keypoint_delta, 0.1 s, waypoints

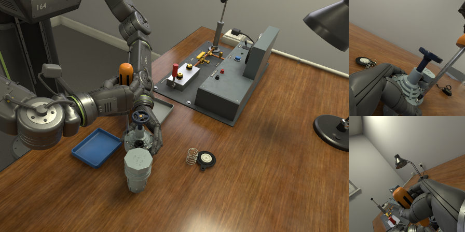R -63 320 462, 12 13 98, 99 -5 -12, 11, tips 13 29 103, 20 52 105, 5 53 105, -8 35 52, -17 33 47. L -33 496 429, -39 31 -87, -91 1 42, 71, tips 11 1 104, 18 -86 105, 4 -78 106, -11 -77 103, -23 -77 90. Camera 566, 8 67 74, 99 -12 0

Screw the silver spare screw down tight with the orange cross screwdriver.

R459503514605496476578497463t502520492i499489496m500489495r500500498l500500498 L500500501514500493487502506t503480502i499508502m499514499r501501500l500500500
